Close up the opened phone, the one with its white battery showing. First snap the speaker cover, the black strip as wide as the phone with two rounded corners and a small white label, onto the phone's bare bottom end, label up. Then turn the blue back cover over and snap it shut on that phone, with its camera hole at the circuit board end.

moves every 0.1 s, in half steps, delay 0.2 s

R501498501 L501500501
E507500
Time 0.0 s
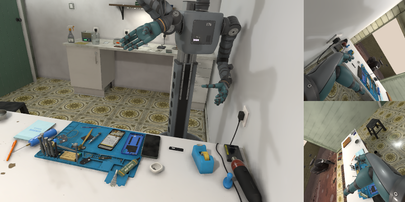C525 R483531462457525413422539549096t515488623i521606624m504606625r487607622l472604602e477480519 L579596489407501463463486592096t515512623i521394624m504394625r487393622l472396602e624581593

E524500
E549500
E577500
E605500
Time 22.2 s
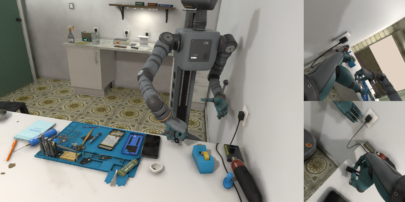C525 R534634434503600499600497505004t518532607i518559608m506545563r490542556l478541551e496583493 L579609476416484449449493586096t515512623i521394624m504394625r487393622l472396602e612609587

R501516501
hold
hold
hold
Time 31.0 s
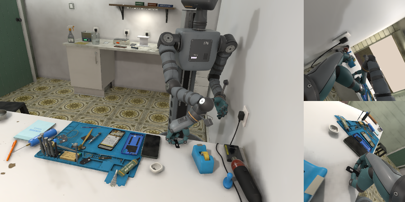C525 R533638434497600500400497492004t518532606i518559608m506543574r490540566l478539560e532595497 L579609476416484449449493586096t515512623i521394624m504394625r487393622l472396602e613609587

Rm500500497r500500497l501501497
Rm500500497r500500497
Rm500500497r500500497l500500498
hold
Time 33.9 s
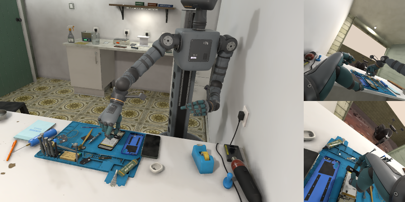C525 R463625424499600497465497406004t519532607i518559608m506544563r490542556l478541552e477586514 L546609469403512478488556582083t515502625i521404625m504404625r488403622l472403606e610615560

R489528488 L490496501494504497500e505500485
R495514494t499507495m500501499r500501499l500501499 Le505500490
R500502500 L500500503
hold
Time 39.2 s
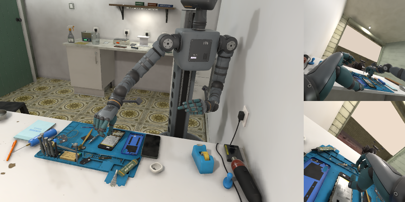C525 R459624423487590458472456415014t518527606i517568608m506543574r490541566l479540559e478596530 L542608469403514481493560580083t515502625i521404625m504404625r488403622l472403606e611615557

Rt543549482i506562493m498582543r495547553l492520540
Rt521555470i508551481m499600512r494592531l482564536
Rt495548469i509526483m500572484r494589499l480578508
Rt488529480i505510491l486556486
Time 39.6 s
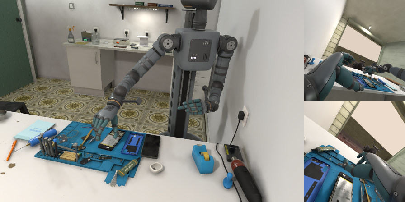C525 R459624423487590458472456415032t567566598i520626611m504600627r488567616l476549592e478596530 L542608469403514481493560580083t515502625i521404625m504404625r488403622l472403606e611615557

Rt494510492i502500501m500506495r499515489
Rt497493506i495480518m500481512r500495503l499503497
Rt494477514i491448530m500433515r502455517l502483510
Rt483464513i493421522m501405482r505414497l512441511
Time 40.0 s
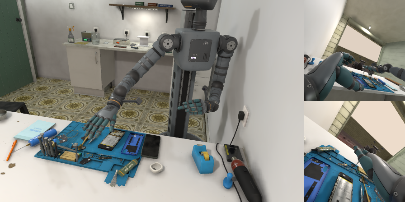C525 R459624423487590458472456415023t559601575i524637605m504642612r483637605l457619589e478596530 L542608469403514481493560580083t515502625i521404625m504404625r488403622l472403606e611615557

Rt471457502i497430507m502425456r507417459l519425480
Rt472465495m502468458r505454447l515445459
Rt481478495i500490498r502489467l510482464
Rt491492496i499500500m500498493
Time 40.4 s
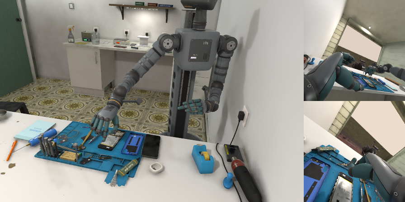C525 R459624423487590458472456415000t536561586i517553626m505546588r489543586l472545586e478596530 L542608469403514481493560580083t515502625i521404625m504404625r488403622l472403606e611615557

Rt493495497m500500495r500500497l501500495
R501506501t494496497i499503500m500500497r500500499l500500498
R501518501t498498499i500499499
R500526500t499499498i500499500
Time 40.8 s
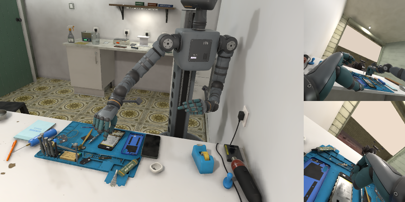C525 R459625423487590458472456415000t524545583i517549625m506544575r490540566l478539560e478596530 L542608469403514481493560580083t515502625i521404625m504404625r488403622l472403606e611615557

R500526500t499500498i500502501
R501522501501500501500i500501500
R501518501t498501498
R501510501
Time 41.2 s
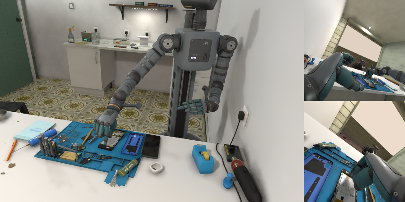C525 R458630422487590458472456414000t523544582i517548625m506544575r490540566l478539560e479597530 L542608469403514481493560580083t515502625i521404625m504404625r488403622l472403606e611615557

hold
hold
R501504504
R501508501
R501514501i499503501
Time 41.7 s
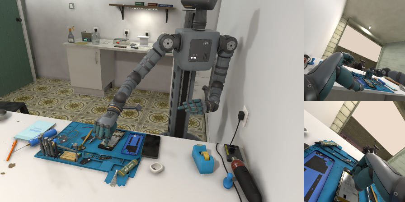C525 R458632422486590458473456414000t521544580i518546624m506544575r490540566l478539560e480598529 L542608469403514481493560580083t515502625i521404625m504404625r488403622l472403606e611615557

R501518504
R501522504
R500526503i499504501
R500530503
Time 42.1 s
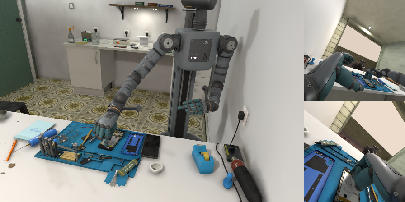C525 R458633422486589457473455415000t521544580i517546624m506544575r490540566l478539560e481598529 L542608469403514481492560580083t515502625i521404625m504404625r488403622l472403606e611615557

R501532504
R501532504
R500534503i499504501
R500536503 L499500499
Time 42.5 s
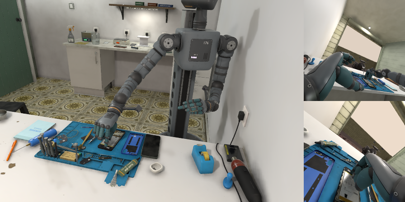C525 R458633422486589456473454415000t521544580i518546624m506544575r490540566l478539560e481598529 L543608469403513481492560579083t515502625i521404625m504404625r488403622l472403606e611615557

hold
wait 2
R500490500
R508476506510500499500
R530466521513498496500i499504501
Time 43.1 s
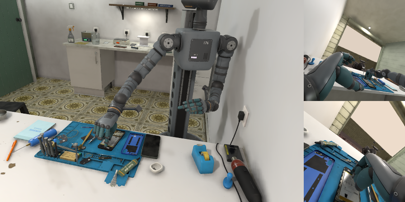C525 R458633422486589457473455415000t521544580i517547624m506544575r490540566l478539560e481598529 L543608469403513480492560579083t515502625i521404625m504404625r488403622l472403606e611615557

R557464545522494494500i500502501
R573470556529492493500i500501500
R577482557533490492500i500501500
R576490553533490492500
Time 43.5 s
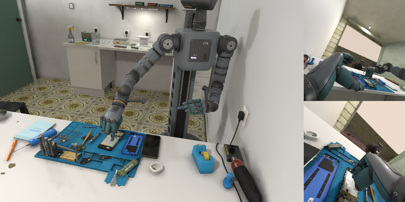C525 R469626430491596472474470408000t521544580i517548624m506544575r490540566l478539560e477596533 L542608469403514481493560580083t515502625i521404625m504404625r488403622l472403606e611615557

R570492550530492491500i500499500
R560494542526494493500i500498500
R551494538523494495500i500499500
R540494529517494495500i500501500
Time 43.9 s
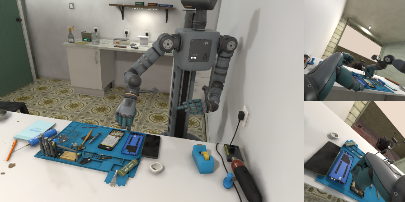C525 R482625440497600491478490403000t521544580i517548624m506544575r490540566l478539560e475594533 L542608469403514481493560580083t515502625i521404625m504404625r488403622l472403606e611615557

R529496522511496498500
R516498512507498499500
hold
R501498501
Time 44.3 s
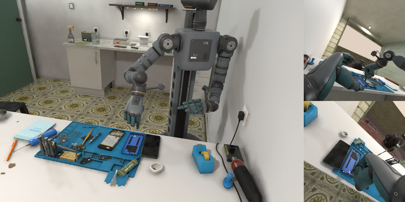C525 R490625446500600503482503402000t521544580i518546624m506544575r490540566l478539560e475593531 L542608469403514481493560580083t515502625i521404625m504404625r488403622l472403606e611615557

Ri500502501
hold
Rt500500507i498510503
Rt498492529i497528505
Rt496468542i498539503
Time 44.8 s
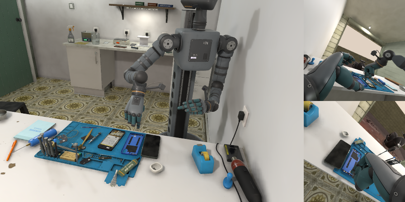C525 R490624446500600503482503402000t521544580i518547624m506544575r490540566l478539560e475593531 L542608469403514481493560580083t515502625i521404625m504404625r488403622l472403606e611615557

Rt495451533i499544497l501500500
Rt496454513i500533495
Rt498474501
Rt499489498
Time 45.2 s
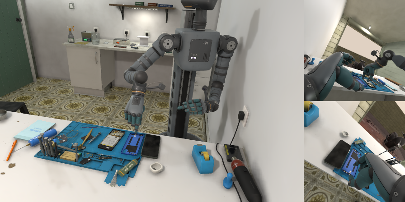C525 R490624446500600503482503402035t517515623i515587628m506544575r490540566l478539560e475593531 L542608469403514481493560580083t515502625i521404625m504404625r488403622l472403606e611615557

Rt500496499
hold
Rt500507501i500495501
R501502501t500512501i500489501
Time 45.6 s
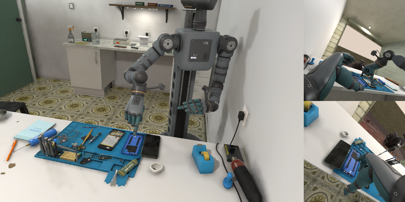C525 R490624446500600503482503402070t515489623i515604624m506544575r490540566l478539560e475593531 L542608469403514481493560580083t515502625i521404625m504404625r488403622l472403606e611615557

R500504503t500511501i500488501
R501506504t500509498i500492498
R503506503497500500500t500510493i500491490
R501506501t501513485i501489483
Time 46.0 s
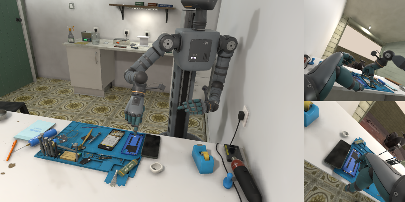C525 R490625447500600503482503402052t515500624i515591626m506544575r490540566l478539560e475594531 L542608469403514481493560580083t515502625i521404625m504404625r488403622l472403606e611615557

R500506503t501510485i501490485
R500508503t501509489i501491492
R500508503499500501500t501511495i501490498
R500508503t501510498i501489499
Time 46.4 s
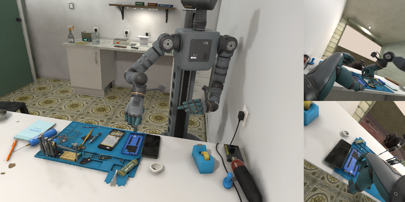C525 R490627447500600502482502402032t516514611i516578610m506544575r490540566l478539560e475594532 L542608469403514481493560580083t515502625i521404625m504404625r488403622l472403606e611615557

R503508503497500500500t501509500i501495500
R503506503t500503501i500499500
R500504503t499496499i500498499m500500499r500500499l501500499
R500504503t499496500i500498500m500500499r500500499l501500500
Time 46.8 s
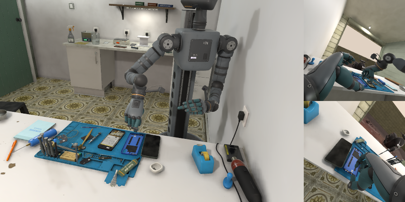C525 R490629447500600501482501402013t517527607i517567608m506544574r490540566l478539560e476595534 L542608469403514481493560580083t515502625i521404625m504404625r488403622l472403606e611615557

R501506501t500502500i500498500m499500500r501500500
R501504501t501503500m500500501r500500501
R501508501t501504500i500499500
R500518503t500502499i500497499m501500500r500500499
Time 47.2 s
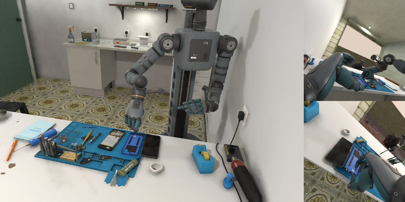C525 R490630447500600501482501402013t517526607i517565608m506543574r491540566l479539559e476595534 L542608469403514481493560580083t515502625i521404625m504404625r488403622l472403606e611615557

R501524501t500501500i500499500r500500499
R503524503i500498500
R503522503t501501500i500501500m499500500r500500501
R501516501i500501500
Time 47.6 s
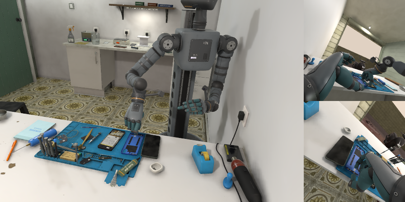C525 R490634447500600501482501402010t517528606i518564607m507543574r490540566l479539560e477596535 L542608469403514481493560580083t515502625i521404625m504404625r488403622l472403606e611615557

R501508501t500501500
R500502503
R500502503
hold
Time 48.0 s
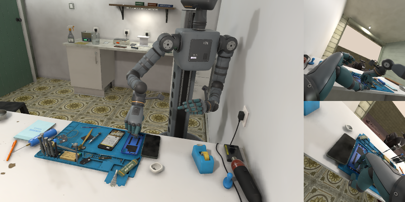C525 R490637447500600500482500402009t518529606i518564607m506543574r490540566l479539560e478597535 L542608469403514481493560580083t515502625i521404625m504404625r488403622l472403606e611615557

R501502501500500500500
Rt500501501i500499501
Rt500505501i500496501
R500502503t500505500
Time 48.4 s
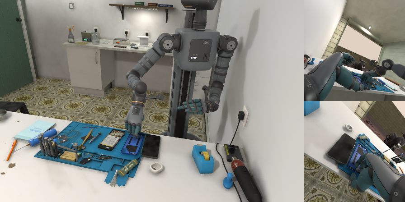C525 R490638447500600500482500402009t518530606i518564607m506543574r490540566l479539560e478597536 L542608469403514481493560580083t515502625i521404625m504404625r488403622l472403606e611615557

Ri501495500
Ri501495500
Rt500501500i501495500
Rt500502500i500495500
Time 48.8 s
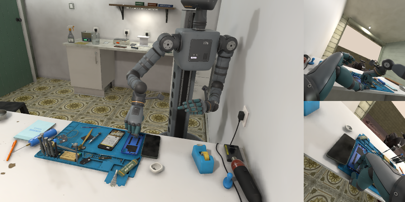C525 R490637447500600500482500402003t518534606i518561608m506543574r490540566l479539560e478597536 L542608469403514481493560580083t515502625i521404625m504404625r488403622l472403606e611615557

Rt500502500i500496500
Rt500503500i500496500
Ri500496500
Rt500503500
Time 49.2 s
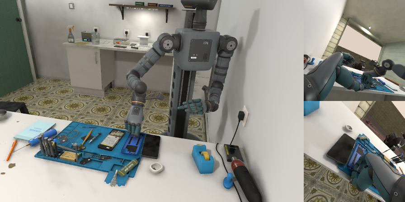C525 R490637447500600500482500402000t518536606i519555607m506543574r490540566l479539560e478597536 L542608469403514481492560580083t515502625i521404625m504404625r488403622l472403606e611615557

Rt500503500
Rt500501501i500501501
Rt500502499i500497499r500500499
Rt500504497i501495497m500500497r500500497l500500498
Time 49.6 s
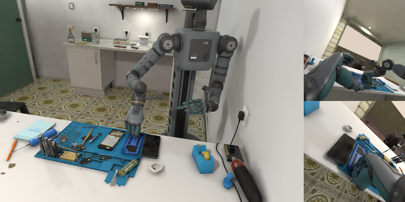C525 R490637447500600500482500402000t518539606i519552607m506543574r490540566l479539560e478597536 L542608469403514481493560580083t515502625i521404625m504404625r488403622l472403606e611615557

Rt500502498i501496498
Rt501503498i501496498m500500497r500500497l500500498
Ri501495498m500500497r500500497l500501498
Rt500505498
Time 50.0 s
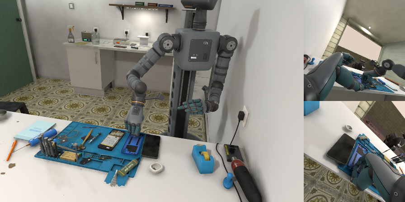C525 R490638447500600500482500402000t518539606i520551607m506543571r490540563l479539558e478597536 L542608469403514481493560580083t515502625i521404625m504404625r488403622l472403606e611615557

Rm500501498r500501498l501501498
Rt501506497i501494497m500501498r500501498l500501498
hold
R503498503t501507496i501493496m500500498r499501498l500501498
R503494503t500508496i500492495m500500498r499501498
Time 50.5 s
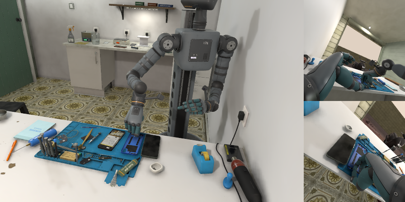C525 R490637447500600500482500402000t518539606i520551607m506544568r491541560l479540555e478597536 L542608469403514481493560580083t515502625i521404625m504404625r488403622l472403606e611615557

R501490501
R501490501t501510495i498491494m500501498r500501498l500500498
R504492510
R503496521
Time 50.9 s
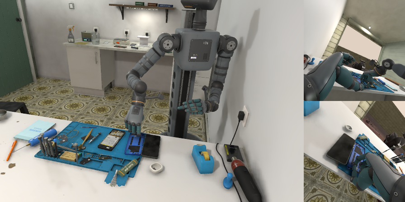C525 R490636447500600500482500402000t517540606i521551608m506544565r490542558l478541553e478597535 L542608469403514481493560580083t515502625i521404625m504404625r488403622l472403606e611615557

R504498531
R505498538
R505500538t503511494i502490493m500500499r500501499l500501499
R506500536
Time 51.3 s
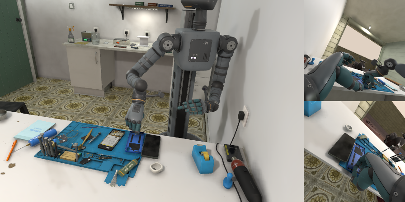C525 R491636451500600500482500402000t517539606i519551608m506545564r490542557l478541551e477597539 L542608469403514481493560580083t515502625i521404625m504404625r488403622l472403606e611615557

R504500529
R503502521
R504502513
hold
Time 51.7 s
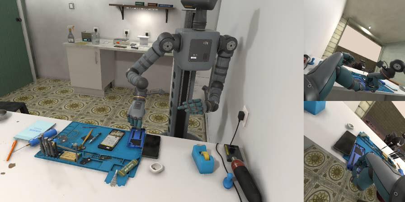C525 R491636458500600500482500402000t517540606i520551608m506545563r490543556l478542551e476597546 L542608469403514481493560580083t515502625i521404625m504404625r488403622l472403606e611615557

hold
Rt502509495i501491494
Rt501504498i500496498
Rt500499500i500501500
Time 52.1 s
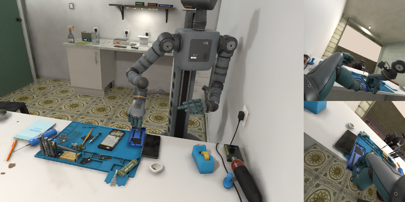C525 R492636460500600500482500402000t517540606i520551608m506545563r490543556l478542551e477597547 L542608469403514481493560580083t515502625i521404625m504404625r488403622l472403606e611615557

hold
Rt500498500i500502500
Rt500497500i500503500
Rt500495500i499507500m500499502r500499502l500499501
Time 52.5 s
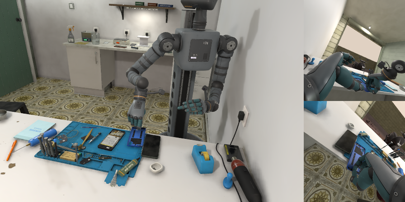C525 R492636460500600500482500402000t517539606i520552608m506545563r490543556l478542551e477597547 L542608469403514481493560580083t515502625i521404625m504404625r488403622l472403606e611615557

Rt500492501i498510500m500499506r500498503l500499503
Rt500495501r500498507l501498506
Rt500498500m500500506r500500505l501499504
Rm500500505r500500503
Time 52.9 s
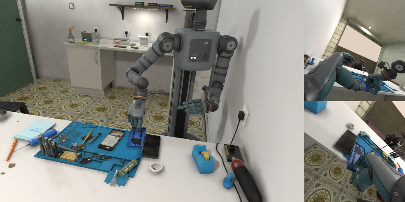C525 R492636460500600500482500402005t517532607i518561608m506544567r490542558l478541553e477597547 L542608469403514481493560580083t515502625i521404625m504404625r488403622l472403606e611615557

Rm500500502r500500502l500500502
Rm500500502
R501484501m500500502r500500502
R501466501l500500501
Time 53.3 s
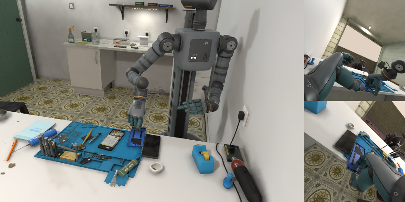C525 R492636460500600500482500402007t517532607i518563608m506544572r490541563l478540557e477597547 L542608469403514481493560580083t515502625i521404625m504404625r488403622l472403606e611615557

R501460501r500499501
R501464501r500499501l501500501
R501476501r500499501
R501490501
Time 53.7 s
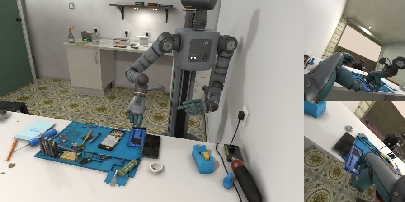C525 R492631460500600500482500402007t517532607i518563608m506544574r490541565l478540558e475595546 L542608469403514481493560580083t515502625i521404625m504404625r488403622l472403606e611615557

Rl500499501
hold
hold
Rt501498503i499502504
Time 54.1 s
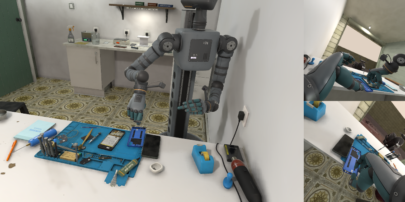C525 R492628460500600500482500402007t517532607i518563608m506544574r490540566l479539560e474595545 L542608469403514481493560580083t515502625i521404625m504404625r488403622l472403606e611615557

Rt501488512i498513513
Rt501476517i497529516
Rt499465513i498533510
Rt498471505i500525501
Rt497482499i501512498
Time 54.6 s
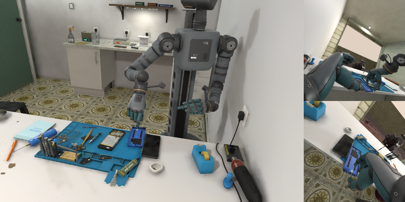C525 R492628460500600500482500402037t518513622i515587625m506544574r490540566l478539560e474595545 L542608469403514481493560580083t515502625i521404625m504404625r488403622l472403606e611615557

Rt498492498
hold
hold
Li500499500m500503500r500501500
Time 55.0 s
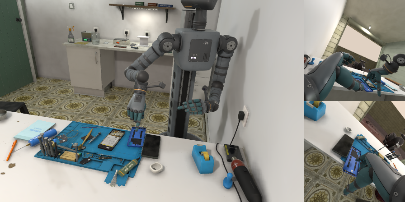C525 R492628460500600500482500402071t515488623i515605624m506544574r490540566l478539560e474595545 L542608469403514481493560580083t515502625i521404625m504404625r488403622l472403606e611615557

Lt500503499i498496500m500519494r500514499l501505502
Lt500507499i496493499m501543477r500539488l502524504
Lt500509499i495493499m502543460r502551464l507553487
Li496495499m501528462r503538450l507552460
Lr502516464l503528453
